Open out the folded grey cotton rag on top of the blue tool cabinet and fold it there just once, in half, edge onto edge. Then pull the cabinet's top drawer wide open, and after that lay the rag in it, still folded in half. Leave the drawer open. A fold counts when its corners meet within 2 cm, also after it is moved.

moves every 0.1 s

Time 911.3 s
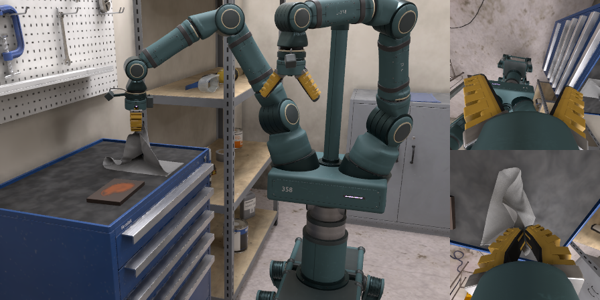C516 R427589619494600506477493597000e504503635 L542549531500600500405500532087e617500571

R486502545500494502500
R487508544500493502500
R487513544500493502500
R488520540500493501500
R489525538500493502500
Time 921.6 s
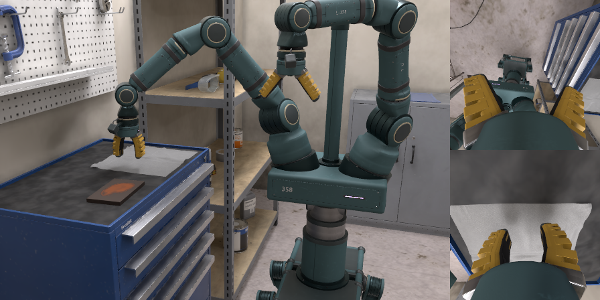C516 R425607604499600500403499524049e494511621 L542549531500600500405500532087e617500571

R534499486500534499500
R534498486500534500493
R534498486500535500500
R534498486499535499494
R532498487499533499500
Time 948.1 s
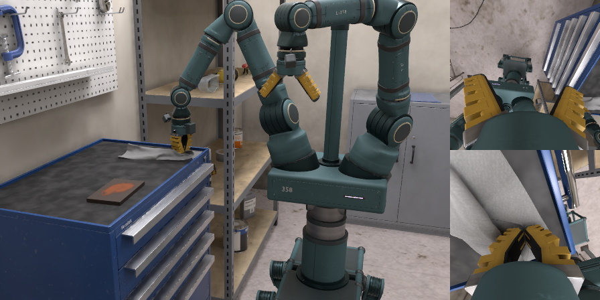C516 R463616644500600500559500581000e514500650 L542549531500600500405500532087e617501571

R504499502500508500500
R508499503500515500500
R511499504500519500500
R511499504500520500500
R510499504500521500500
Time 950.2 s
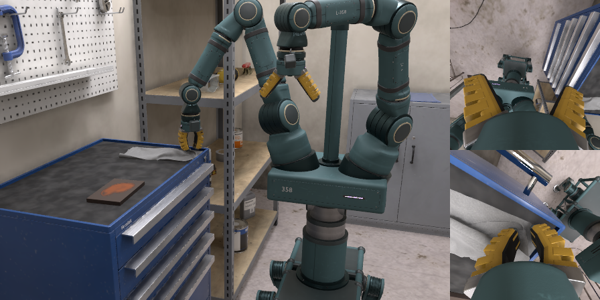C516 R471614648500600501593500537020e523499657 L542549531500600500405500532087e617501571

R488479501500494500500
R475480502500488499500e498502506
R461488503500482499500
R453495505500477499500
R452499505500476500500
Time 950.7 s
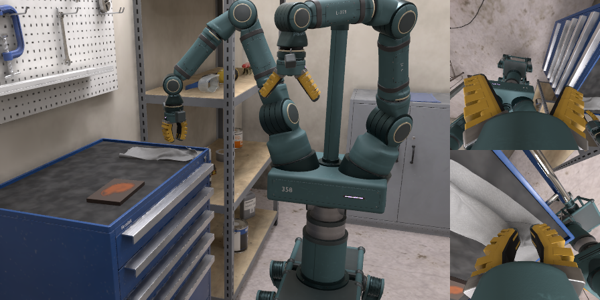C516 R454606650501600500579499562020e518500655 L542549531500600500405500532087e617501571

R451499505500476501500
R450499505500476501500e458515443
R450500505500476500500e459521458
R451501506500476500500
R455500505500478501500
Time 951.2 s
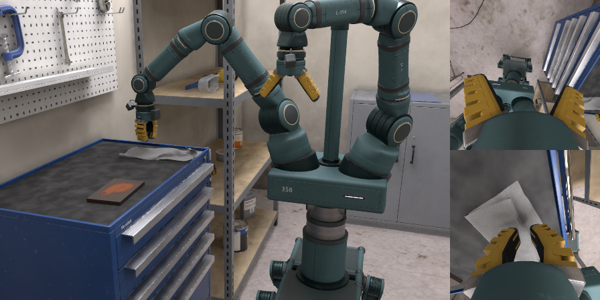C516 R431606652501600500550499587020e496509631 L542549531500600500405500532087e617500571

R465500504500482501500
R476500503500487500500
R487500501
R495500501500498501500
R500500500
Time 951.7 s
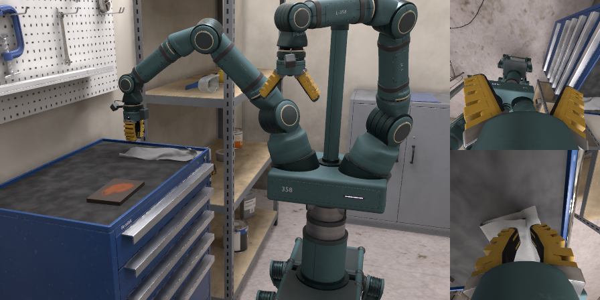C516 R419606653500600500532500595020e488515628 L542549531500600500405500532087e617500571

hold
hold
hold
R500507500
R500514500
R500519500
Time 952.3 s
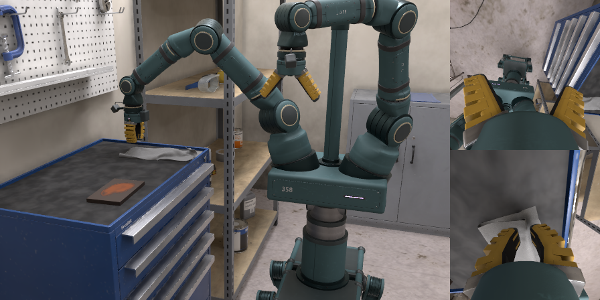C516 R419609653500600500532500595020e487516628 L542549531500600500405500532087e617500571

R500519500
R500515500
R500511500
R500506500
hold
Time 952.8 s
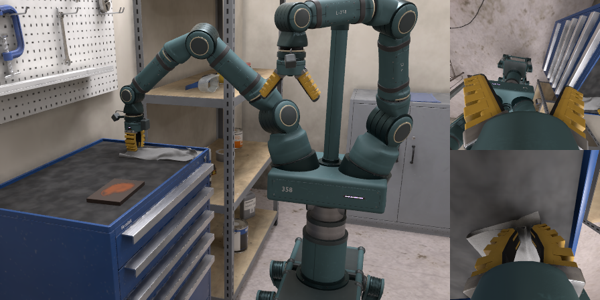C516 R419616653500600500532500595020e484519627 L542549531500600500405500532087e617500571

hold
R500500500500500500490
hold
hold
hold
R500500500500500500494
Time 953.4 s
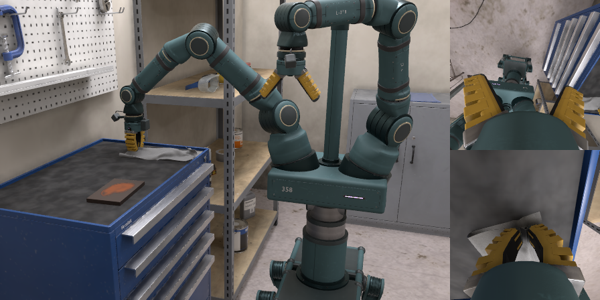C516 R419616653500600500532500595007e484519627 L542549531500600500405500532087e617500571

R500500500500500500494
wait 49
R500501500
hold
R500501500
hold
hold
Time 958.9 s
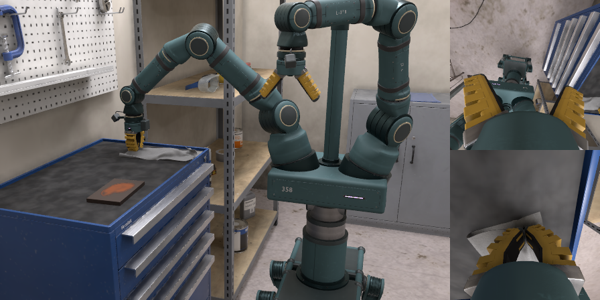C516 R419616653500600500532500595003e484520627 L542549531500600500405500532087e617500571

R500500500500500500505
hold
R500500500500500500495
hold
hold
hold
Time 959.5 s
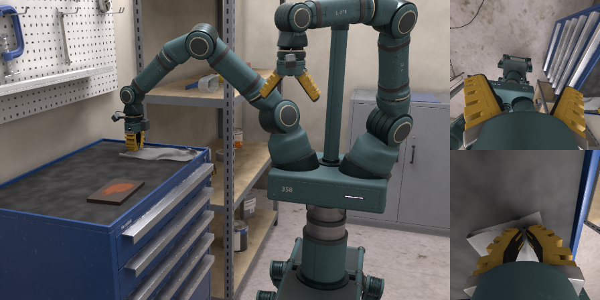C516 R419616653500600500532500595007e484520627 L542549531500600500405500532087e617500571

hold
hold
hold
hold
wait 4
R500498499504499499500
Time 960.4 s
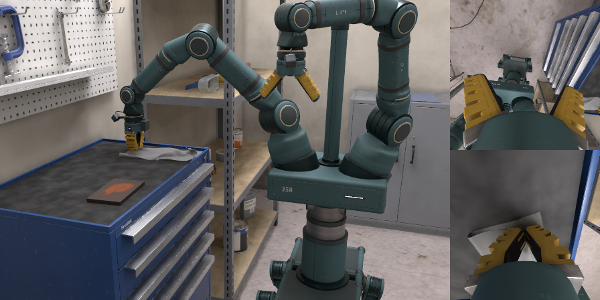C516 R419616653500600501532499595000e484520627 L542549531500600500405500532087e617500571

R500495498508499498500
R499494497510498497500
R499494498511498497500
R498494497515497496500
R497493494521496495500
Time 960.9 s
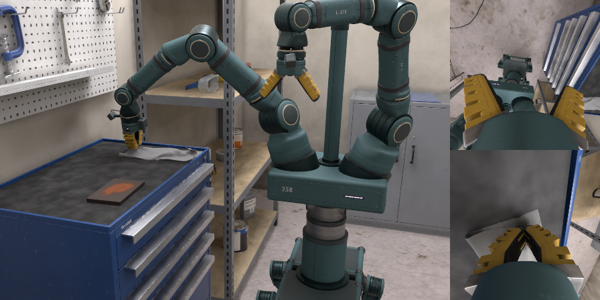C516 R419613652505597523527476593000e484521619 L542549531500600500405500532087e617500571

R495493492524496494500
R494493492524496494500
R494494493524496494500
R495494493524495494500
R495495493522496495500e498529462
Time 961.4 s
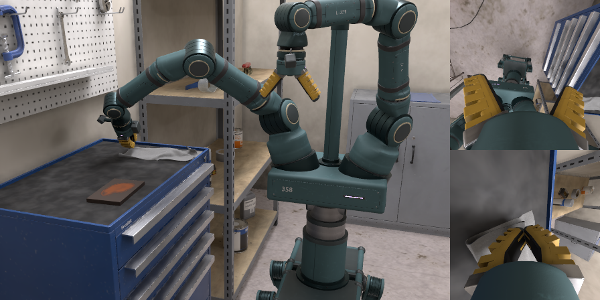C516 R416610648511578562515437576000e482531599 L542549531500600500405500532087e617500571

R496496494519497496500e498526469
R498498497511498497500e499516483
hold
hold
R500500500500500500500
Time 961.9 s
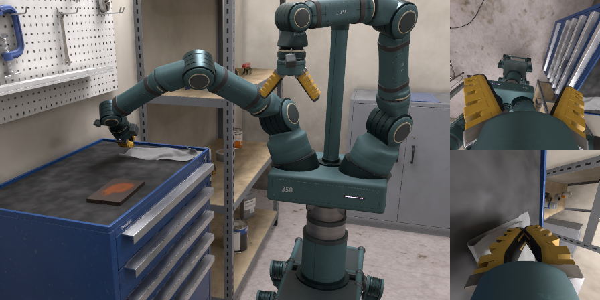C516 R415609647512568572511427567000e482538591 L542549531500600500405500532087e617501571

R500500500500500500510
R500500501496501501509
R501500502491501502500
R502501502488501503500
R503501502487502503507
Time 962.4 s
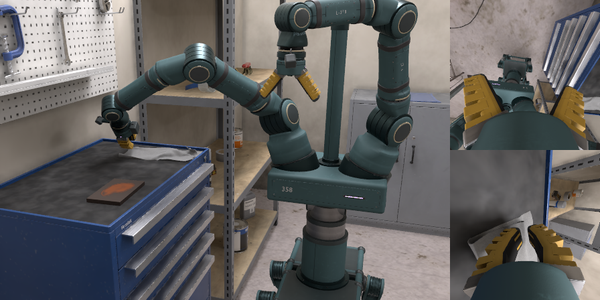C516 R415609647511577563514436576011e482534595 L542549531500600500405500532087e617501571

R503502503480503504500
R504502505470504506519
R505501507464505508500
R506501507463505509507
R504506505469504507500
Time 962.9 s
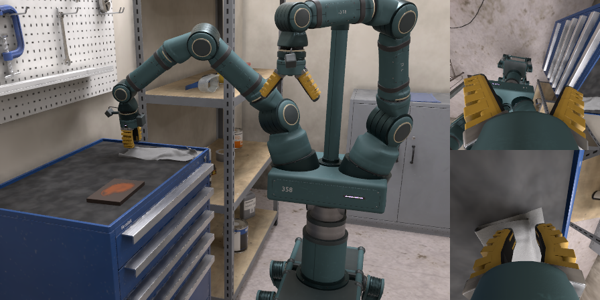C516 R418610650503599513526487596035e485519619 L542549531500600500405500532087e617500571

R502513503478503505500
R501516501488501503500
R501514500496500501487
R501509500499500500500
hold
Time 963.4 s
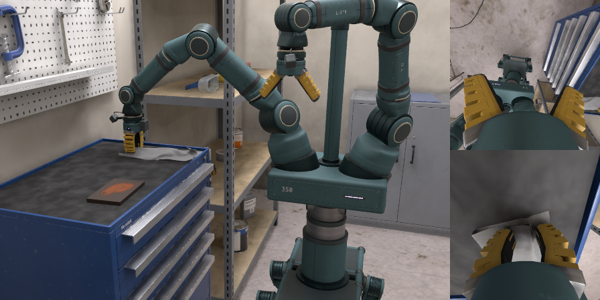C516 R418616651500600498528502596035e484520627 L542549531500600500405500532087e617501571

hold
hold
hold
R500500500500500500490
R500500500500500500490
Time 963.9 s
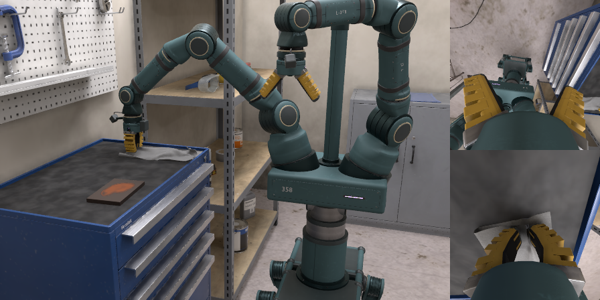C516 R418616651500600498528502596016e484520627 L542549531500600500405500532087e617501571

R500500500500500500494
hold
R500500500500500500494
R500501500500500500494
hold
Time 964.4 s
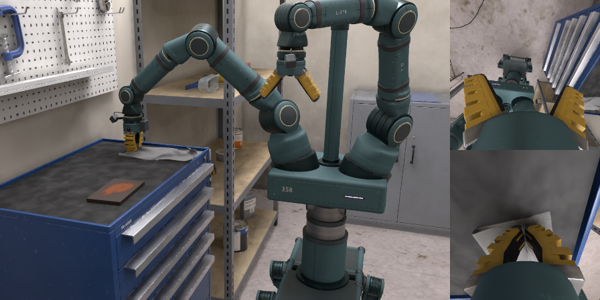C516 R418617651500600498528502596003e484520627 L542549531500600500405500532087e617501571

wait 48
R500501500
hold
hold
hold
hold
R500501500500500500505
hold
R500500500500500500495
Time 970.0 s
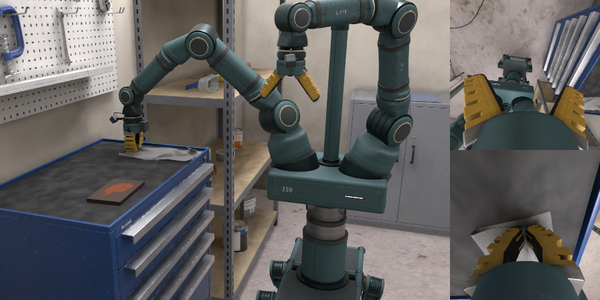C516 R418617651500600498528502596004e483520627 L542549531500600500405500532087e617500571

hold
hold
hold
hold
hold
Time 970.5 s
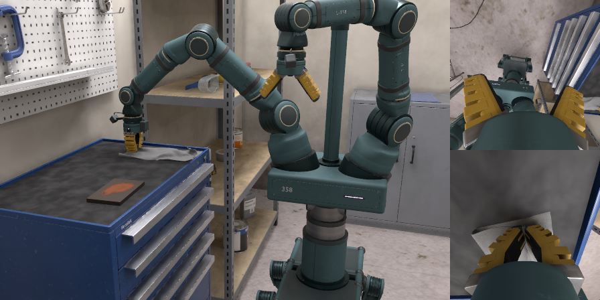C516 R418617651500600498528502596001e483520627 L542549531500600500405500532087e617500571

hold
hold
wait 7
R499497499507499498500
R499493497515498497500
R498491494520498496500
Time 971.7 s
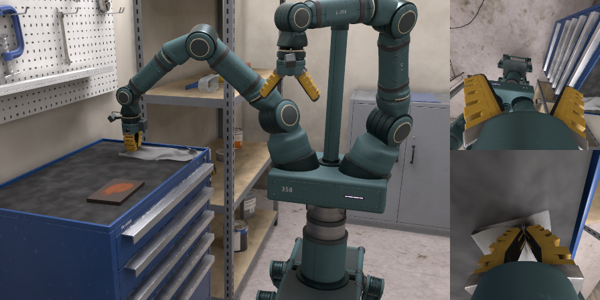C516 R418615650502599511526489596000e484520623 L542549531500600500405500532087e617500571

R498491495521498495500
R497493496522497495500
R496495495522497495500e497518460
R497495494522497495500
R497495494522497495500
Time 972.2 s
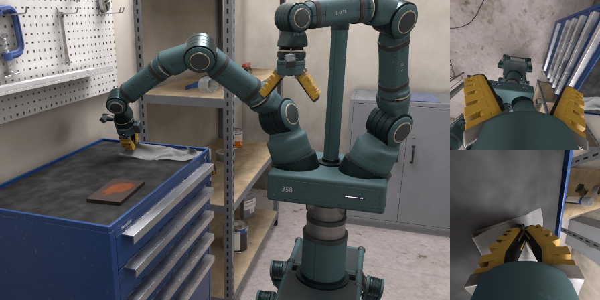C516 R417611647509587548519451585000e483527605 L542549531500600500405500532087e617500571

R497495495522497495500
R496496495522497495500
R497496495520498496500
R498497496517498497500
R499498498509499498500
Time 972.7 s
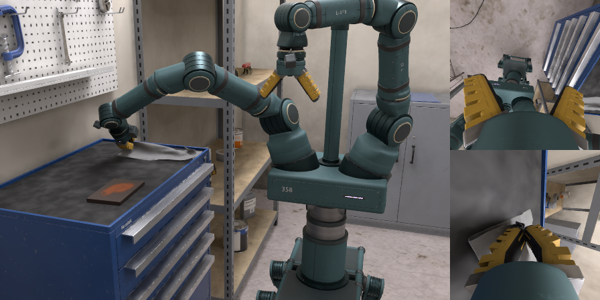C516 R415609645512565575511424564000e482539589 L542549531500600500405500532087e617500571

hold
R500500501
hold
R500500500501500500500
hold
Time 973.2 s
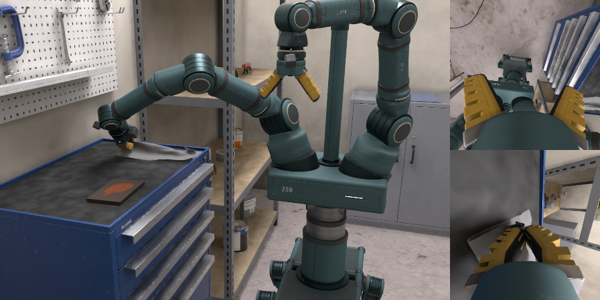C516 R415609645513564576511423563000e482541588 L542549531500600500405500532087e617500571

R499498496
R499494490
R498496484
R498504483
R498513486
